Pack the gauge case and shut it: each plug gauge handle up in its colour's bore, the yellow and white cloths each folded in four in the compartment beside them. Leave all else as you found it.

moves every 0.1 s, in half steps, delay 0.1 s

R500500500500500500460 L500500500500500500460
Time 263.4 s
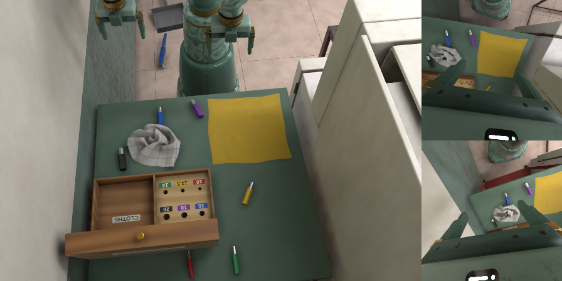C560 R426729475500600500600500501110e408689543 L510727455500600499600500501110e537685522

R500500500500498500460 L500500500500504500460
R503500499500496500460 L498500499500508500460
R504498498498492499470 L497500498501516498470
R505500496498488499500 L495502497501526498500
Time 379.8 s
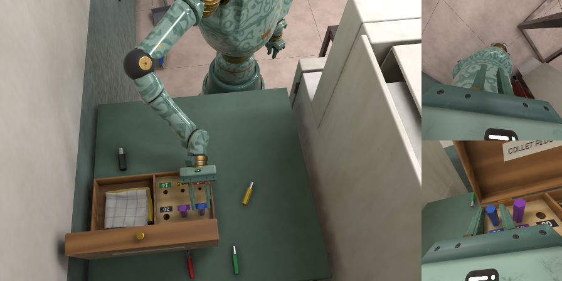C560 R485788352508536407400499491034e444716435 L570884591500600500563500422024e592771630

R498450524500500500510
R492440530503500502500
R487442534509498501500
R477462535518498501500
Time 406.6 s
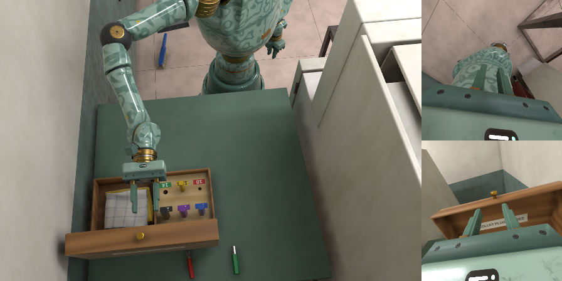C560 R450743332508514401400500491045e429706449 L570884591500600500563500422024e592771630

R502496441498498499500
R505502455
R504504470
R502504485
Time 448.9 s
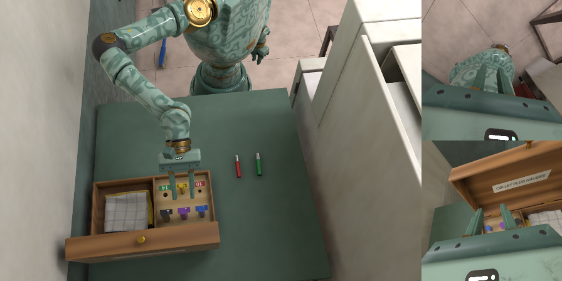C560 R477753347506564424400501492038e424706440 L552897593500600500567500426024e561783635

R563530548539500504500
R563532548539500504500
R563538548538500501500
R564542549538502501500
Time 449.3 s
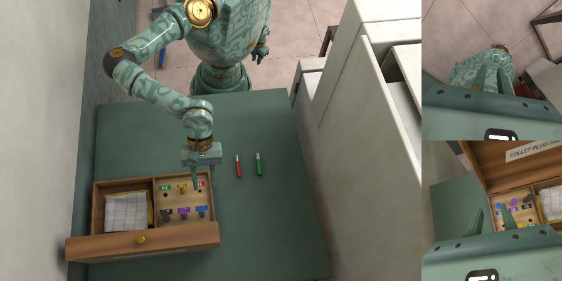C560 R491760358504584446400501493038e431714431 L552897593500600500567500426024e561783635

R563546548537502503500
R565548547537500503500
R564546549537500503500
R564546549537500503500
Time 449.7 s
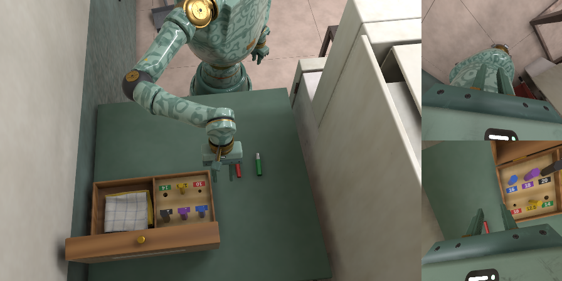C560 R505770368503596472400501494038e444728423 L552896593500600500567500426024e561783635

R563546548536500505500
R563544550538500506500
R563544550539500504500
R562542549537502503500
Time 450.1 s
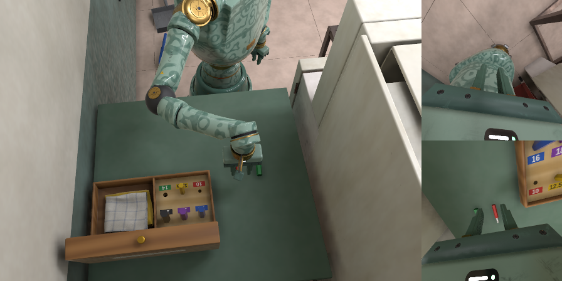C560 R518780379500600500400500495038e460738418 L552896593500600500567500426024e561783635

R560540548536502502500
R556536544531500502500
R539528532524500502500
R525516521515500502500
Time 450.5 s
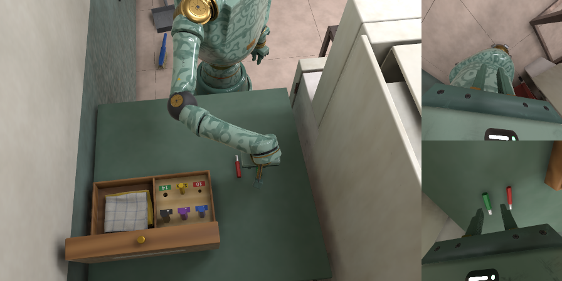C560 R532790389498596527400500495038e475743417 L552897593500600500567500426024e561783635

R510506510507500500500
hold
R500500500
hold
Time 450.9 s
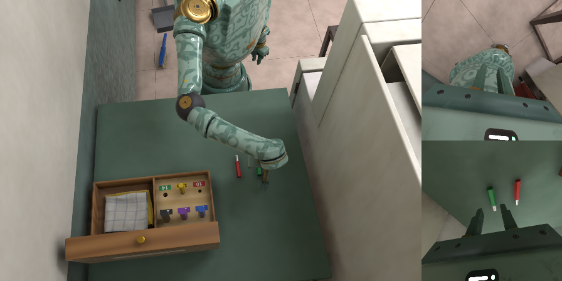C560 R535792392498594534400499496038e480744417 L552897593500600500567500426024e561783635

R500502500
R497512498500502500500
R496526495500504500500
R497544494500504500500
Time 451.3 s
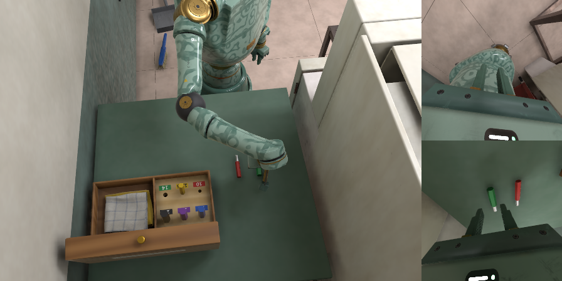C560 R535793391498594534400499496038e480744417 L552897593500600500567500426024e561783635

R499556495501504498500
R498554499
R498542499
R500526500
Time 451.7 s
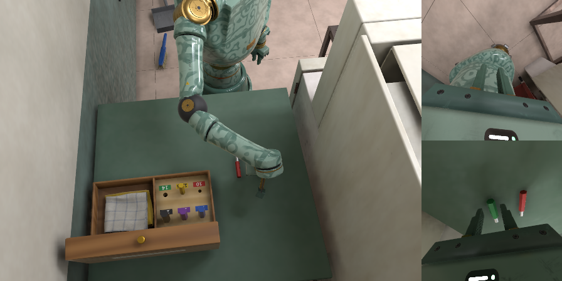C560 R534804390499594535400500499038e481750419 L552897593500600500567500426024e561783635

R500512500
R500504500
hold
hold
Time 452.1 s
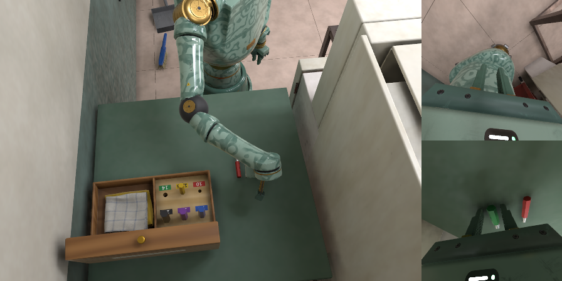C560 R534808390500594535400500499038e482751420 L552897593500600500567500426024e561783635

R499502502500500500463
hold
hold
hold
R501500498498500499500
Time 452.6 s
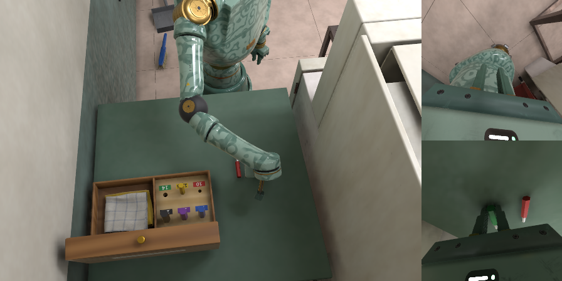C560 R534808390499594535400500499019e481751420 L552897593500600500567500426024e561783635

R500490500
R500478500497500501500
R499450497491500499500
R500424496485500498500
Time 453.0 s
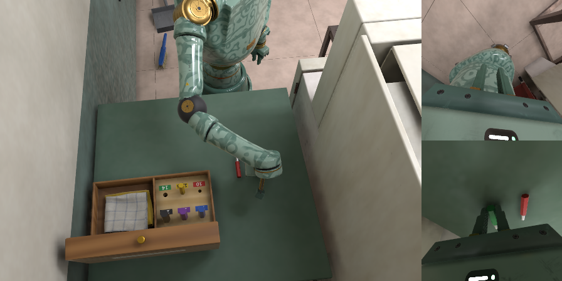C560 R534804390499595533400500499019e480750419 L552897593500600500567500426024e561783635

R499404495476500498500
R497396494470498499500
R489400491468498500500
R478412490466498499500
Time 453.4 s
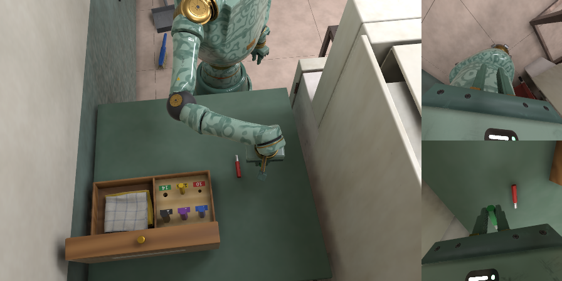C560 R534784389500599513400501498019e473742417 L552897593500600500567500426024e561783635

R457440487465500496500
R436468484465500496500
R422484483464500498500
R417490484463500500500
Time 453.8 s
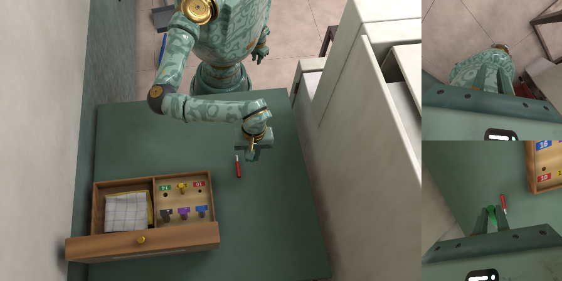C560 R523773386502599486400502497019e459735418 L552897593500600500567500426024e561783635

R414492485463500500500
R415490483463498497500
R417488484463498497500
R416488486463498497500e423406569
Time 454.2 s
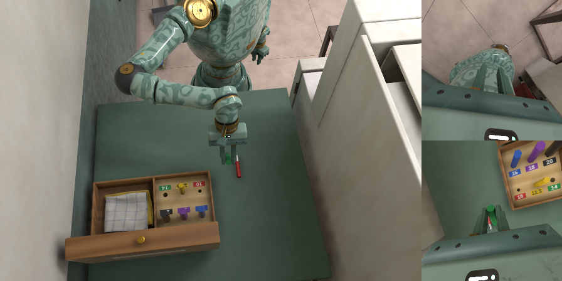C560 R505771382504591458400502495019e437722427 L552896593500600500567500426024e561783635

R416488486463498497500e435420573
R415488483463500497500e447436571
R415486483462500499500e456450569
R417486484460498498500e458466568
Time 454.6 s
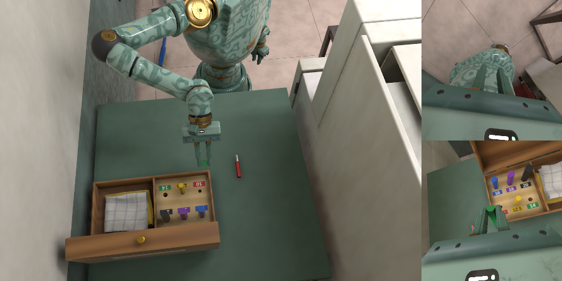C560 R486768379505575434400501493019e423704442 L552896593500600500567500426024e561783635

R417484487460498498500e458482568
R416482486462500499500e459500567
R416482486462500499500
R422486487463498497500
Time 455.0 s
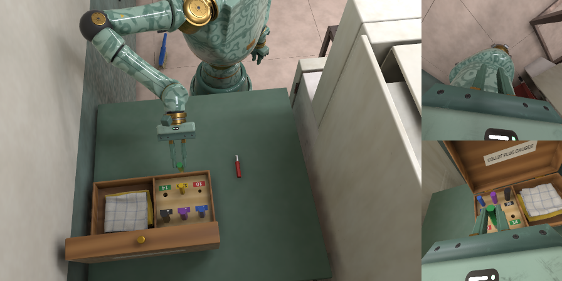C560 R468765376507553416400501492019e414700457 L552897593500600500567500426024e561783635

R437500489469498498500
R453516489477498500500
R476534489487500499500
R493548489496500500500e501544482
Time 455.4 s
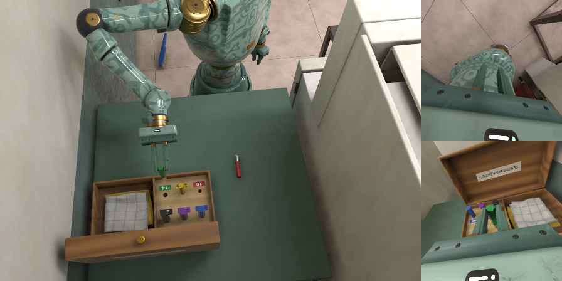C560 R455767374509535407400500490018e408707467 L552896593500600500567500426024e561783635

R502552489e505540475
R503550490
R501538494
R499522497
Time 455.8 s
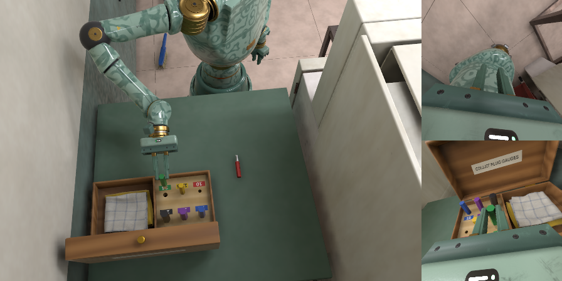C560 R455778372509535407400500490018e408715462 L552896593500600500567500426024e561783635

R500510500
hold
hold
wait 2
R500498500497500501500
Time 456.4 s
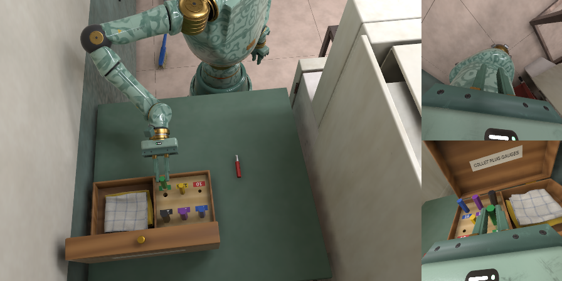C560 R455780372509535407400500490018e409717461 L552896593500600500567500426024e561783635

R500502496
R500504493500500500500
R499506490502500501500
R499506490
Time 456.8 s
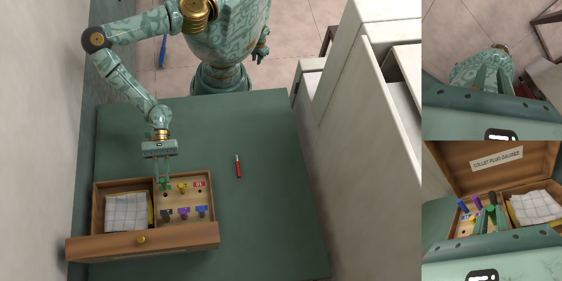C560 R455781371509534406400500490018e409717460 L552896593500600500567500426024e561783635

R499504490
R500504493502500501500
R500504496
R499506497
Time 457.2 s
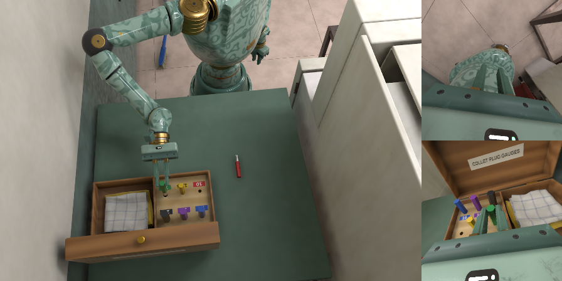C560 R455782369509535407400499490018e410717458 L552896593500600500567500426024e561783635

R498506499
R500506500
R502508501
R500508500
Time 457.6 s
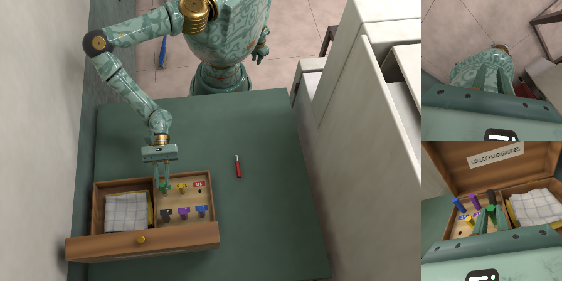C560 R455784368509535407400499490018e411718457 L552896593500600500567500426024e561783635

R500508500
R499508502
R499508502
R500508500
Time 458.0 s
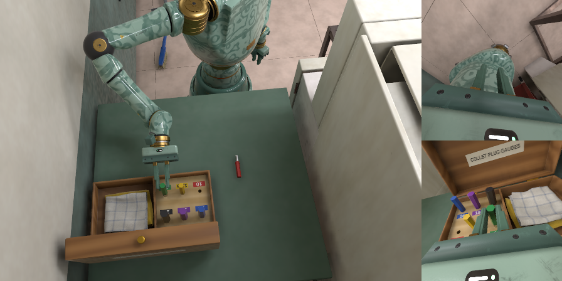C560 R455786368509535407400499490018e411719456 L552896593500600500567500426024e561783635

R500510500
R500508500
R500504500
hold
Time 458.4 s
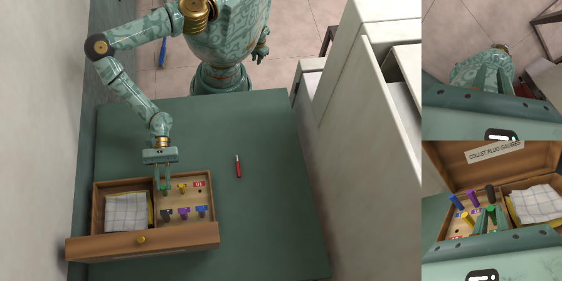C560 R455788368509535407400499490018e412720455 L552896593500600500567500426024e561783635

R501500503
hold
R500500500500498500513
hold
hold
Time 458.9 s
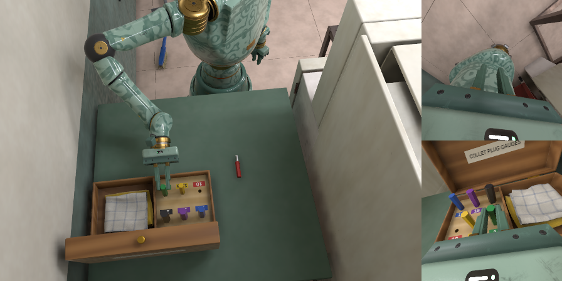C560 R455788368509535407401499490026e412720455 L552896593500600500567500426024e561783635

hold
hold
R500494504
R499486509
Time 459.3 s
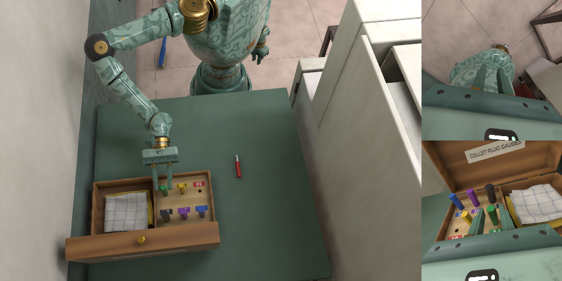C560 R455788368509535407401499490031e412720455 L552897593500600500567500426024e561783635

R498470515e488490525
R497452521
R501444526503502499500
R509446528508502502500
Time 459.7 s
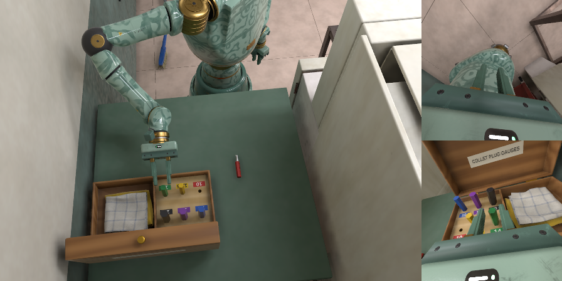C560 R455782371509535407401499490031e409717460 L552896593500600500567500426024e561783635

R524466523517500503500
R539490516527500502500
R549510512533500503500
R553520512535500504500
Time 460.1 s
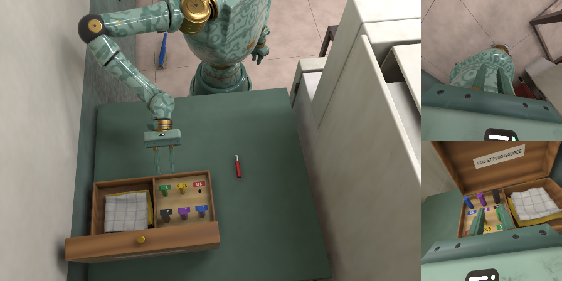C560 R460774376508546412400499490031e410707461 L552897593500600500567500426024e561783635

R556522511536500502500
R557522514538502501500
R555522513537502503500
R557522514537500503500
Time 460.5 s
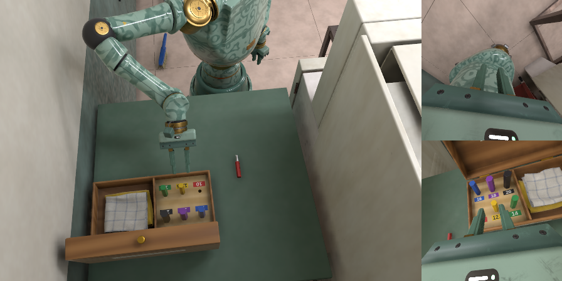C560 R472779378506568427400500491031e417703451 L552897593500600500567500426024e561783635

R556520516537500503500
R555520518537500503500
R556518516538500501500
R556518516538500501500
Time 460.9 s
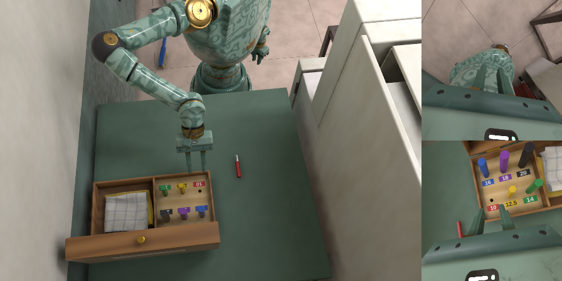C560 R484783381504585448400500491031e424706440 L552897593500600500567500426024e561783635

R556518516537502503500
R556516516537502503500
R556514516537500503500
R556514516537500503500
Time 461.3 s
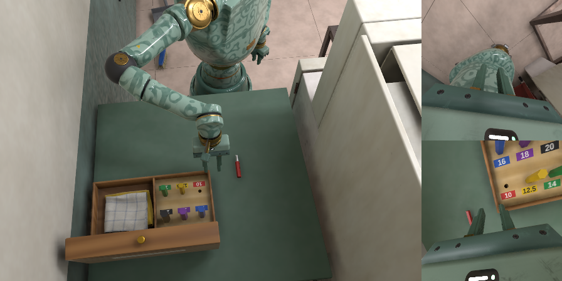C560 R496787384502597474400500492031e433717430 L552897593500600500567500426024e561783635

R556514516536500502500
R556512516535500504500
R554512515535500504500e572548472
R549512515533500503500
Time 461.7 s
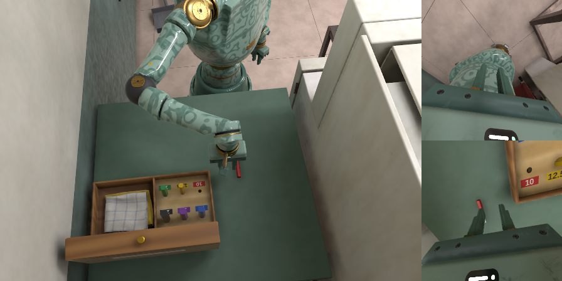C560 R508790387501600502400501493031e446732422 L552896593500600500567500426024e561783635

R538506510524500502500
R526504508515500502500
R513502505509500501500
R503500502
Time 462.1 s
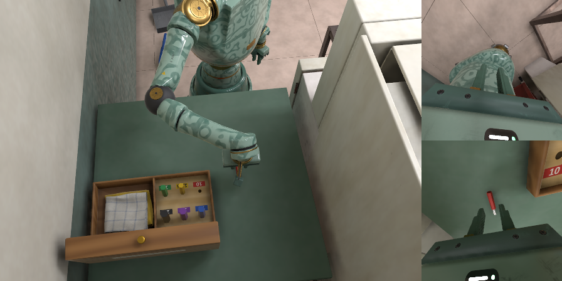C560 R517792390499598521400501493031e458737419 L552897593500600500567500426024e561783635

hold
hold
R498512499504500500500
R498526496511500502500
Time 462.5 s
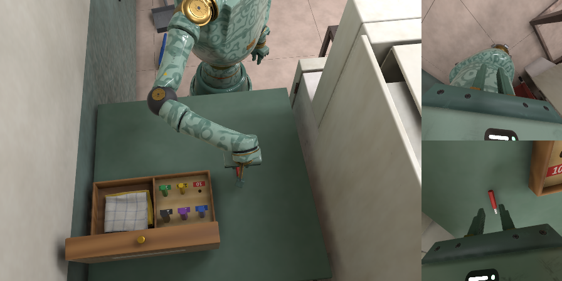C560 R517792390499597523400501493031e459738418 L552897593500600500567500426024e561783635

R498542496515500502500
R498552496515500502500
R497550498508500502500
R498542499502500501500
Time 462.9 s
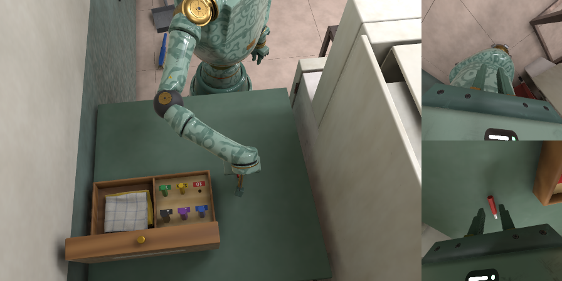C560 R517801389498595532400500493031e464742418 L552897593500600500567500426024e561783635

R500528500
R500514500
hold
hold
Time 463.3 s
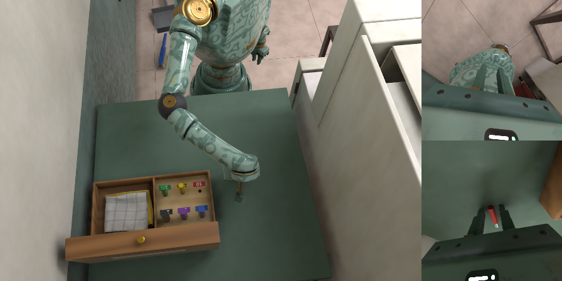C560 R516807389497594533400500493031e466745419 L552896593500600500567500426024e561783635

R500500500500500500469
hold
hold
hold
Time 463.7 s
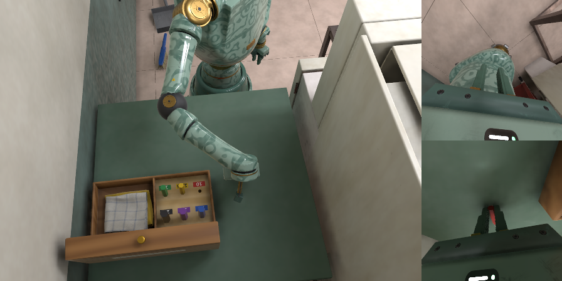C560 R516807389497594533400500493014e466745419 L552897593500600500567500426024e561783635

R502498501
R500490500
R500476500498500499500
R498450499491500499500
R498424496485500498500
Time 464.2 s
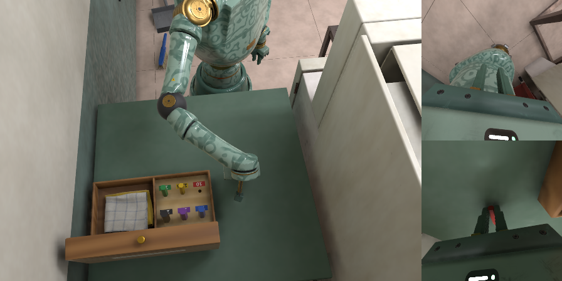C560 R516805389498594533400500493014e465744418 L552897593500600500567500426024e561783635

R499404495478500499500
R500396493471500497500
R496402491467500497500
R492414491467500497500
